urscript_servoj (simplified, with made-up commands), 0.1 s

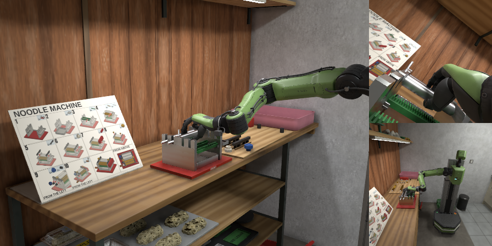R joints -19 80 106 -98 108, 380 -661 114, 6 -66 -75, 6 -75 66, 25, tips 15 26 125, 24 66 125, 6 67 125, -10 43 56. Torso joints 594. Base. Camera 1386 256 469, -71 -67 -22, -68 73 0
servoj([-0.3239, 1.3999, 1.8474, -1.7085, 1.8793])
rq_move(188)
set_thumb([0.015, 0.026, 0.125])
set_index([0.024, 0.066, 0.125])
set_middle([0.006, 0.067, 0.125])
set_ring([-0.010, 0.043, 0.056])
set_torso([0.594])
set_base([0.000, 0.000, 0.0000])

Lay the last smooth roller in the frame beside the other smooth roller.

servoj([-0.3200, 1.3963, 1.8421, -1.7036, 1.8749])
rq_move(184)
set_thumb([0.015, 0.025, 0.125])
set_index([0.024, 0.068, 0.125])
set_middle([0.006, 0.069, 0.125])
set_base([0.000, 0.000, -0.0003])
